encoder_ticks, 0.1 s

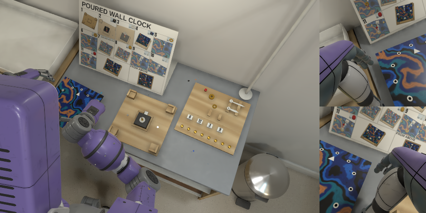R joints 52 -1 -60 110 -8 -100 75, 427 120 78, 5 25 -97, 98 -20 0, 62, tips 15 -5 124, 15 99 125, 6 43 74, -10 40 66. L joints 79 82 -76 101 91 -31 10, 473 356 75, -6 -25 -97, -99 15 2, 89, tips 15 5 125, 21 -99 125, 4 -99 125, -12 -100 122. Torso joints 440. Base. Camera 152 -238 1033, 37 11 -92, 28 -96 0
2643,2040,1370,3295,1954,910,2903,62,15,-5,124,15,99,125,6,43,74,-10,40,66,2945,2987,1178,3198,3080,1694,2156,89,15,5,125,21,-99,125,4,-99,125,-12,-100,122,440,0,0,2048

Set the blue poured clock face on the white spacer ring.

2630,2046,1364,3277,1946,938,2911,62,16,-6,124,15,99,125,6,43,74,-10,41,66,2931,2972,1172,3180,3079,1712,2147,89,15,5,125,21,-99,125,4,-99,126,-12,-99,122,440,0,0,2048
